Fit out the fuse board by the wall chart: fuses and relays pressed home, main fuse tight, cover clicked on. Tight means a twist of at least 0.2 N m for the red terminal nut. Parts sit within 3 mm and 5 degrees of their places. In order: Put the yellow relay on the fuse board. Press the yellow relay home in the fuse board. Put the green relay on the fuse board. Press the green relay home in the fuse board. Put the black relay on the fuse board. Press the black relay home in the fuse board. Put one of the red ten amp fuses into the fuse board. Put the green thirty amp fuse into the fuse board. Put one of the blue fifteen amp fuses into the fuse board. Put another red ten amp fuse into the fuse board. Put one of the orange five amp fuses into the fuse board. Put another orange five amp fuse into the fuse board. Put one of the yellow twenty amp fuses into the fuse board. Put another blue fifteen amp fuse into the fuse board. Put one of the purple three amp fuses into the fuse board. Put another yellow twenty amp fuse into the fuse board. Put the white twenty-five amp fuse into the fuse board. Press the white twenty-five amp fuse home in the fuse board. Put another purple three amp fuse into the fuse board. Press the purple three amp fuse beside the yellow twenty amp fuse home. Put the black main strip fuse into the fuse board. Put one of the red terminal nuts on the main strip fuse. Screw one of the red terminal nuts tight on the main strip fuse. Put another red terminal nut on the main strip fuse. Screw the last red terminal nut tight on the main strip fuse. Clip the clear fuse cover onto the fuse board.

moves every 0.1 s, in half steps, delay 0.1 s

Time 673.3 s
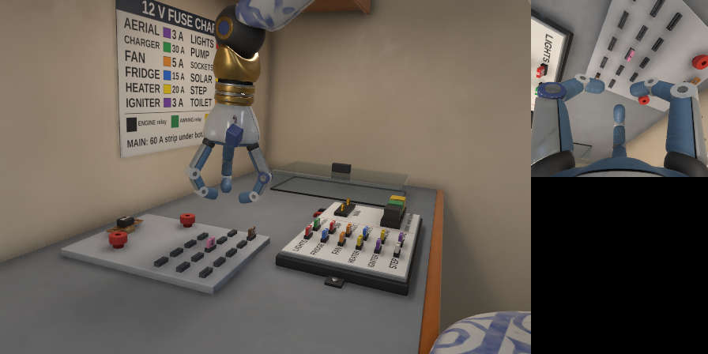C512 R486540401494600504408493539038t500470634i521512632m478512632e552443356

R447500511t500503499i500500499m501500500
R445500511502498502500t500503499i500501500m500501500
R445500511
R447498509501500504500
R445500509503500505500i501500500
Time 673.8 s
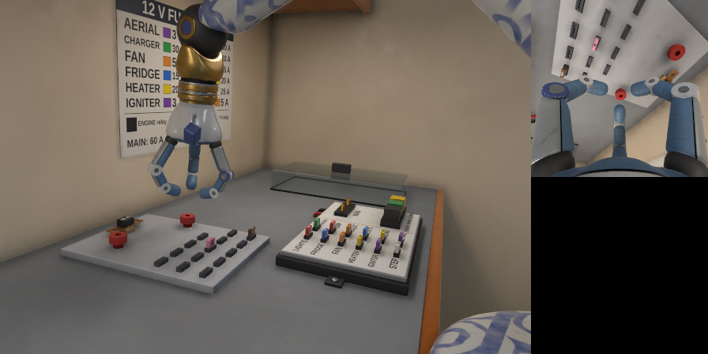C512 R471540403492600505408490538036t500474632i522513632m478513633e544450361

R445500509
R445500511
R445500511502498502500
R447502511
R447504509503500505500
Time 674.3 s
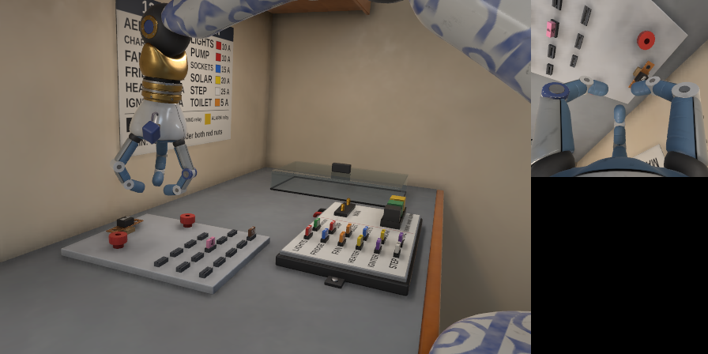C512 R456540406490599506408488537036t500474632i523513632m478513633e534461363

R449514510
R451524508
R461532508
R476534505502498502500
R489524502
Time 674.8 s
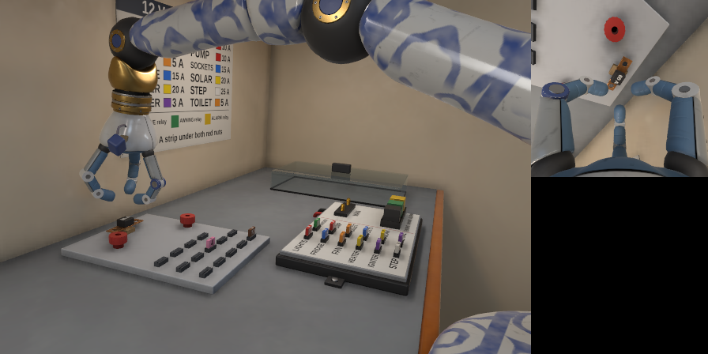C512 R444546408488599507408486537036t500474632i523513632m478513633e523477365

R496510501
hold
hold
hold
R502508498
R503518497
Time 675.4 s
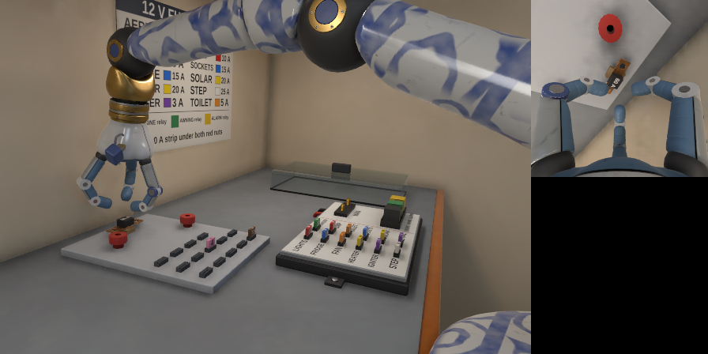C512 R443548408487599508408485536036t500474632i523513632m478513633e522480365

R503524497
R500526498t500503500i498499500m502498500
R500524498t500505500i496498500m504497500
R500518500
R500510500t500503500i496498500m504498500
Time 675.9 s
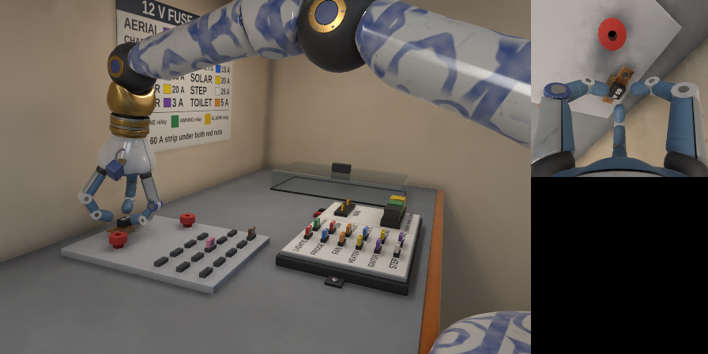C512 R443554408487599508408485536032t500477632i521512632m479512633e522480365

Rt500503500i496498500m504498500
Ri496498500m504498500
Rt500503500i496497500m504497500
Rt500500499i499499499m502499499
Rt500502498i496497497m505497496
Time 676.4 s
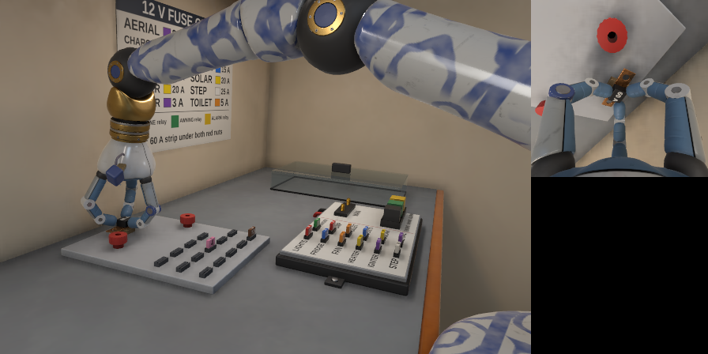C512 R443555408487599508408485536022t500481633i517510633m484509633e522480365

Rt500505496i492496494m508495494
Rt500506496i491496494m509495494
Ri492496495m508496495
Ri493496496
hold
hold
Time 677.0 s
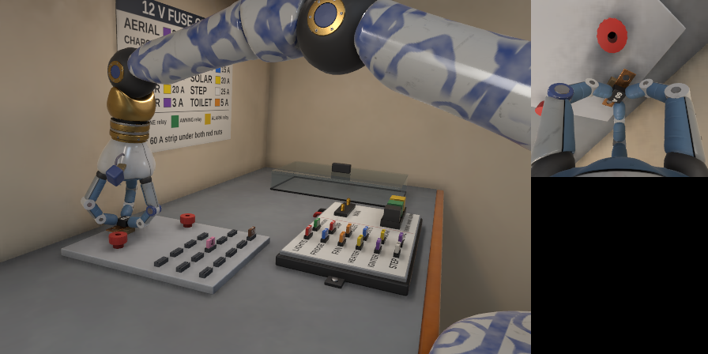C512 R443556408487599508408485536021t500481632i516509631m485509632e522480365

R515496505
R534490511
R563482522500502498500
R586478529
R603474534498502498500
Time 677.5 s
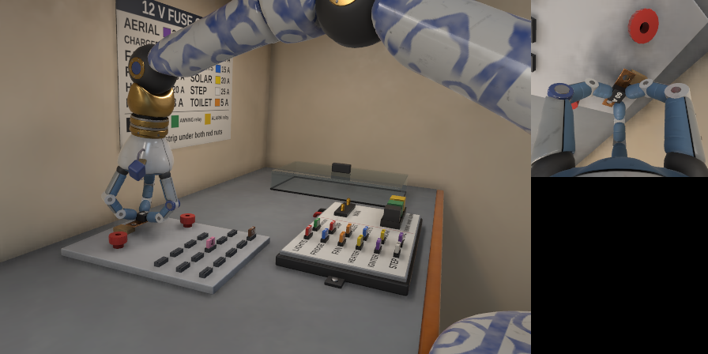C512 R453553411488599508408486537021t500481632i516509631m485509632e527473366

R612472538498502498500
R616472539498502498500
R616472539499502496500
R616476539499502496500
R616482541499502496500
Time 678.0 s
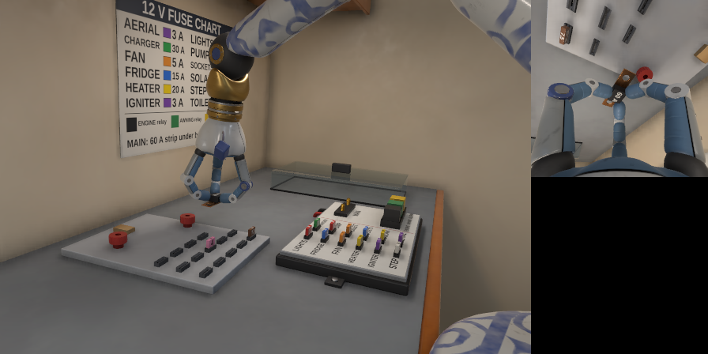C512 R483546421489599508409487539021t500481632i516509631m485509632e546454369

R618490541499502496500
R618496540m507495496
R618498540499502496500
R616498539499504496500
R616498541
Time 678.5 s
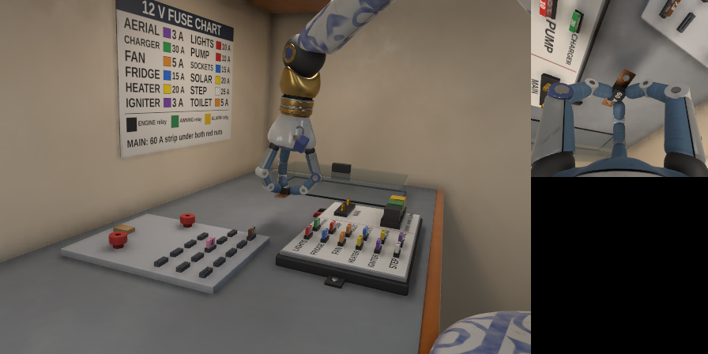C512 R515544433492599508409489540021t500481632i516509631m484508632e562446369

R616500539
R605500535500502498500
R586502529501502496500
R555512520
R529520510
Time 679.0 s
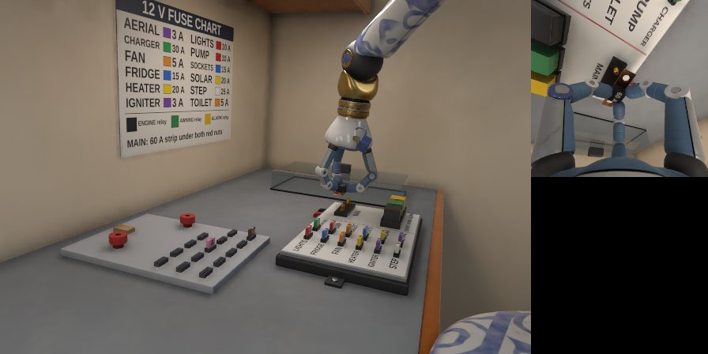C512 R542545442493599508410491542021t500481632i515509631m484508632e574444371

R511516504i494495497
hold
hold
hold
R498500500
R496504499500502498500
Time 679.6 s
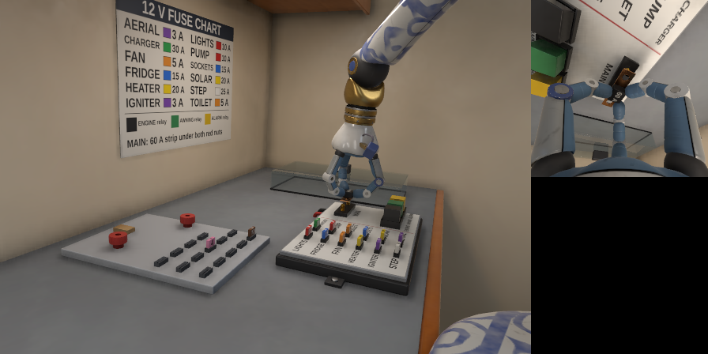C512 R544547443494599508410491542021t500480632i516508632m484508632e575445373

R494508499
R494510501
R496510501
R498510500
R500512498
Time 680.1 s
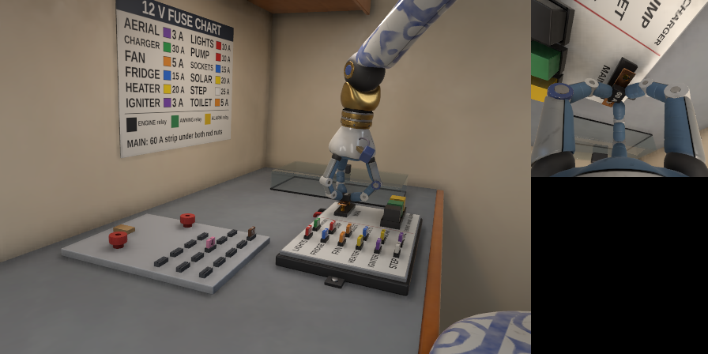C512 R543549443495600508410492543021t500480632i516508632m484508632e574446373

R500512500
R500510500
R500510500
R500508500
hold
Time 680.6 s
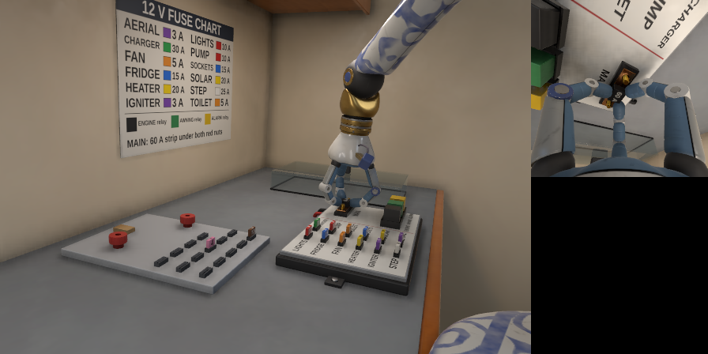C512 R543553443495600508410492543021t500480632i516508632m484508632e574447375

hold
Rt500504498i496497498m505497497
R500500500t500501499i499499499m502499499
Rt500499500i501500500m499500500
Rt500499500i501501500m499501500
Rt500498500i502501500m498501500
Rt500497500i502501500m498501500
Rt500496500i503502500m497502500
R500498500t500498500i503502500m497502500
Rt500499500m497502500
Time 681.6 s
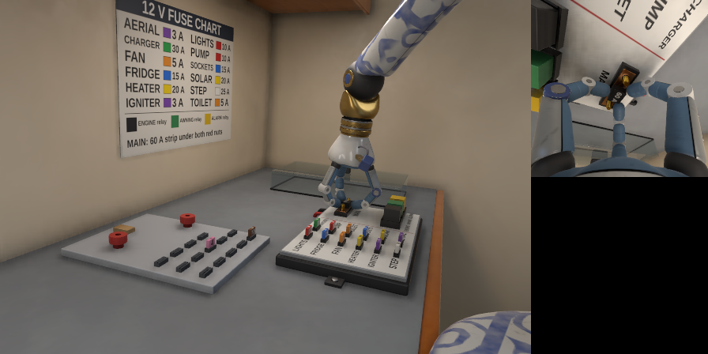C512 R543553443495600508410492543028t500476632i519510632m481510632e574447375

Ri502502500
R500492500i501501501
R500476500i501501501
R493464496t500498501i502501501m499502501
R479458492498500500500m499502500
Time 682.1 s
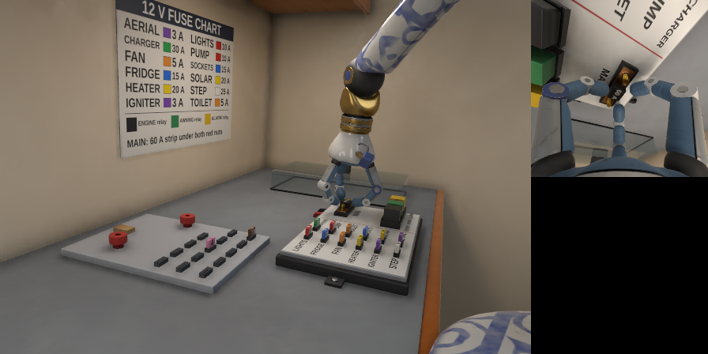C512 R543551443495599509410492543033t500475632i522512632m478512632e574446374

R454468486t500499500i501501500
R425484476498500498500
R403496467497500497500
R389500462497498497500
R386500461497498497500
